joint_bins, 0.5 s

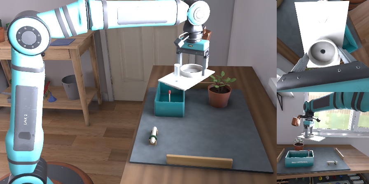R joints -35 10 84 0 86 -42, 632 406 217, 0 0 -100, -97 22 0, 91. Camera 779 -525 633, -33 81 -48, 94 35 -6

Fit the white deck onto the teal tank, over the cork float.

107 121 139 129 122 76 199
